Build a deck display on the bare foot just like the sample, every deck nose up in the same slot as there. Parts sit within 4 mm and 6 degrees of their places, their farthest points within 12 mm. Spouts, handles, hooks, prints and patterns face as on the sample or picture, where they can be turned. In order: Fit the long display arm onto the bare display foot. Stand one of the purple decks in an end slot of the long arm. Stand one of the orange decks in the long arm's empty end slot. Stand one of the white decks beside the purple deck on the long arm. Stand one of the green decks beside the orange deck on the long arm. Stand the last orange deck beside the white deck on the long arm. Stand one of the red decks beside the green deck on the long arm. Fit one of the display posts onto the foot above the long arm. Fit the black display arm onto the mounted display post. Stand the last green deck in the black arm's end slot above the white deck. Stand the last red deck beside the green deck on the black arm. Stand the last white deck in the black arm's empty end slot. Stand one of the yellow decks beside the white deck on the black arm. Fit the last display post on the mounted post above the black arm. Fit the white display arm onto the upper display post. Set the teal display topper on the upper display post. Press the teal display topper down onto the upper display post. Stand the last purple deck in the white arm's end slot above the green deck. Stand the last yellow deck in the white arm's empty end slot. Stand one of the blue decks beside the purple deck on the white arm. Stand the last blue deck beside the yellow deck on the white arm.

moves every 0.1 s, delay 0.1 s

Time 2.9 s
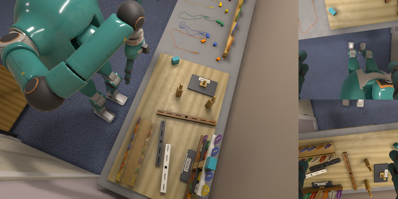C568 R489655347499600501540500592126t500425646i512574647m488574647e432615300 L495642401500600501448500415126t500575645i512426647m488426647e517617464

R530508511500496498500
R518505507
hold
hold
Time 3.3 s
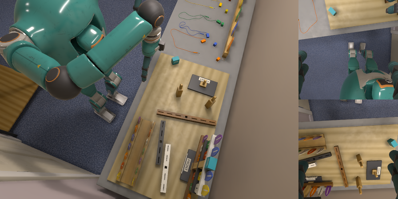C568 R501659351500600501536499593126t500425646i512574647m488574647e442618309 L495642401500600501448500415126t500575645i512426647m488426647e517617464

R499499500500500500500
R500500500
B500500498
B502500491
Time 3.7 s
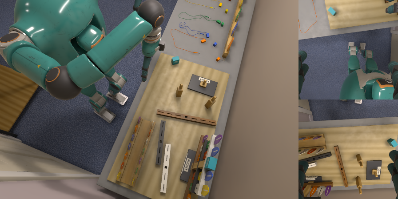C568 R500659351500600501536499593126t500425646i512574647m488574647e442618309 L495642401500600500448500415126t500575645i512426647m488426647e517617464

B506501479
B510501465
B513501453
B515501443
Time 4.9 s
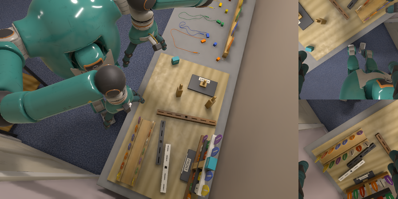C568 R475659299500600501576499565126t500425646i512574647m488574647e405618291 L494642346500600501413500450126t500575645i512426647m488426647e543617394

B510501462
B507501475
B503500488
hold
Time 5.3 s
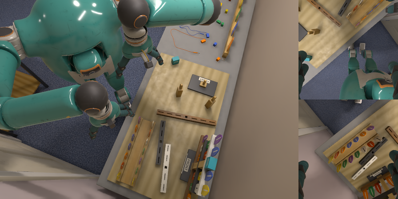C568 R466659290500600501582499557126t500425646i512574647m488574647e395618290 L490642335500600501409500459126t500575645i512426647m488426647e544617375

hold
hold
hold
R490497507 L508511497501496501500t500498500i500502500m500502500e505499510
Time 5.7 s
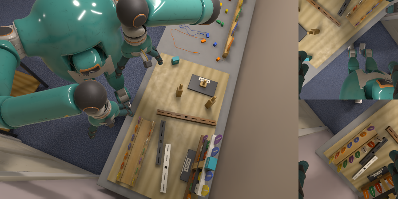C568 R466658291500600501582499557126t500425646i512574647m488574647e394618290 L490641335500600500409500459126t500575645i512426647m488426647e544617374

R479492516 L516523495502492501500t500490500i500510500m500510500e510498521
R472487529500501500500 L524533493503488501500t500488500i500512500m500512500e512497528
R470484540 L530540491502485502500t500489500i500511500m500511500e512504526
R471486546 L533546490502484502500t500492500i500511500m500511500e514516521
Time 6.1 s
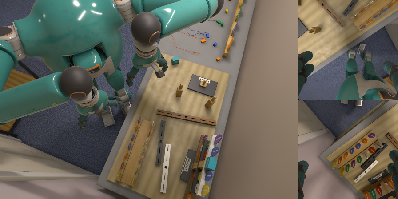C568 R457654300501600500583499556126t500425646i512574647m488574647e387615289 L498653333498600504416501446110t500565646i512437647m488437647e547616382

R474487549 L534547490502484502500t500494500i500511500m500511500
R477492551501499501500 L534546490501483501500t500495500i500511500m500511500
R480498551 L534546490501483501500t500494500i500511500m500511500
R486501544501499501500e503488506 L534546490501484501500t500493500i500511500m500511500
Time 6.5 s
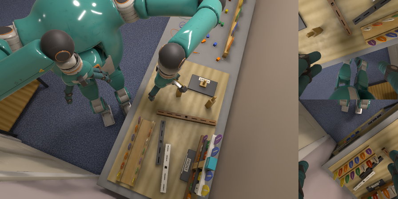C568 R445650321500600500582500557126t500425646i512574647m488574647e381610290 L513674329494600506432500427090t500557646i512450647m488450647e552625390

R492503533 L534546490501484502500t500492500i500511500m500511500
R497503517 L533546490501483502500t500491500i500512500m500512500
R500501505 L533546489501483502500t500491500i500505500m500505500
L532547489501484502500t500491500i500505500m500505500
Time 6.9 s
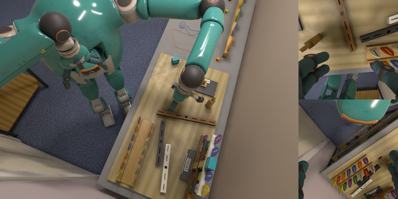C568 R442651333500600500582500557126t500425646i512574647m488574647e382606292 L528695325489599506452500412067t500547646i512463647m488463647e555633393

R500500500 L532547490500485502500t500492500i500503500m500503500
L531547491500485502500t500499500i500501500m500501500
L528547492500487502500t500492499i500509499m500509499
L517542495500492501500t500497500i500501500m500501500
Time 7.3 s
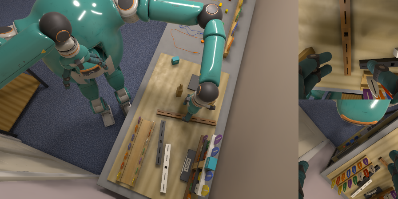C568 R442651333500600500582500557126t500425646i512574647m488574647e382606292 L542716321484599505474500403057t500540646i512466647m488466647e556643392

L507534498500496501500t500495500
L502519499t500498500
L500506500
hold
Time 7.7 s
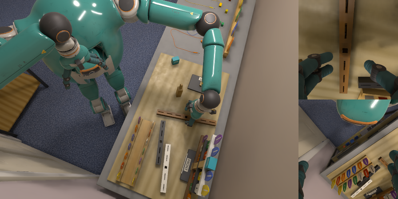C568 R442651333500600500582500558126t500425646i512574647m488574647e382606292 L545728320483598504479500402050t500535646i512467647m488467647e556650390

hold
L500508502t500495500i500505500m500505500
L501516503
L501521504500501500500t500495500i500506500m500506500
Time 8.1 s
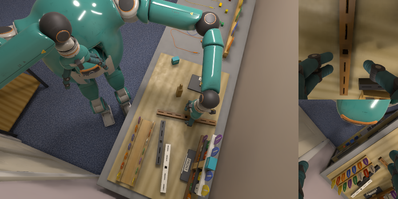C568 R442651333500600500582500558126t500425646i512574647m488574647e382606292 L545730321483598504479500402046t500532646i512469647m488469647e556651391

L501521503t500494500i500506500m500506500
L500519502t500494500i500506500m500506500
L500514501500500499500t500494500i500506500m500506500
L500509501t500494500i500506500m500506500
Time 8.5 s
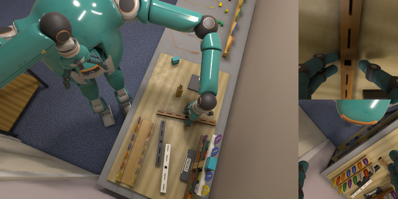C568 R442651333500600500582500558126t500425646i512574647m488574647e382606292 L545739322483598504478500402032t500525646i512476647m488476647e556655390

L500505500t500494500i500506500m500506500
Lt500494500i500506500m500506500
Lt500494500i500506500m500506500
L500500500t500493497i500505498m500505498
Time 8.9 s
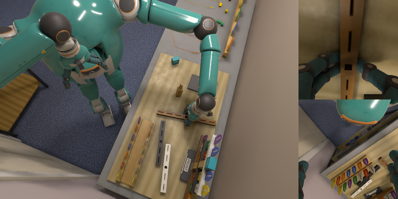C568 R442651333500600500582500558126t500425646i512574647m488574647e382606292 L545741322484599504478500402021t500520646i512482648m488482648e555656390

Lt500481491i500514494m500514494
Lt500471484i500523489m500523489
L500498500t500469482i500525488m500525488
L500488501t500469483i500526488m500525488
L501474502
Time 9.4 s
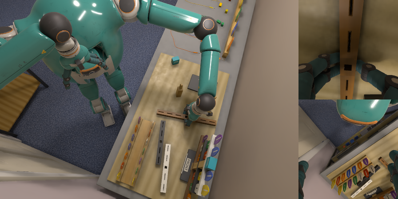C568 R442651333500600500582500558126t500425646i512574647m488574647e382606292 L545741322484599504478500402018t500517645i512482647m488483647e556656390

L505461509500502500500m500526488
L508452518501505500500
L510448523501506500500e504469525
L512449527501505500500e503470527
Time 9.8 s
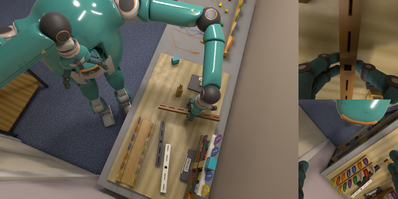C568 R442651333500600500582500558126t500425646i512574647m488574647e382606292 L547725326484599505475501403018t500517645i512482647m488483647e557648396

L516455533501505500500e501472532
L519464539502505500500
L523477544501504500500
L526498549501503500500
